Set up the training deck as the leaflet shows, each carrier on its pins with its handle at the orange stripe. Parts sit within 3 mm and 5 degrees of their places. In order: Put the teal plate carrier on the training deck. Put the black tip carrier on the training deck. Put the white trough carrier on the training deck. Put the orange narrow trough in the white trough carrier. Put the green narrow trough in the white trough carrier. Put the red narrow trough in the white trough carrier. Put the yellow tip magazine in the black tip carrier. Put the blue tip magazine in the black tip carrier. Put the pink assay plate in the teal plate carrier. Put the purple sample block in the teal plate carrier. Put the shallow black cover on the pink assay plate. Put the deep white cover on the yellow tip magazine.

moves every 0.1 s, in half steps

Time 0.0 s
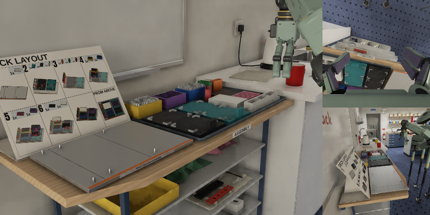C517 R588552482500600500453500412120e587534403

hold
B501502499
B505506496
B511513491
B517519486
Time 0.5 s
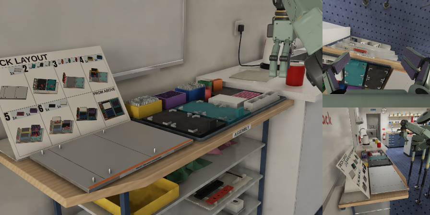C517 R585552482500600500452500412120e584534403

B521525483
B525530479
B529534476
B532538473
B534540472
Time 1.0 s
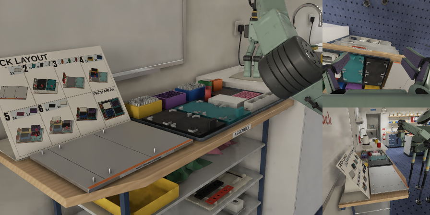C517 R571552484500600500445500416120e562534405

B534540472
B534540472
B534539472
B534539472
B530536475
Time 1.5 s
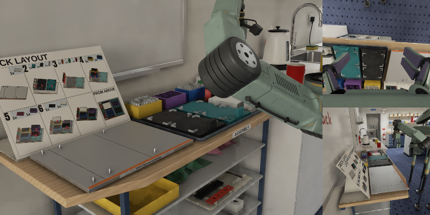C517 R550552487500600500437500423120e534534409

B527532478
B523527481
B519522484
B513516488
B508510493
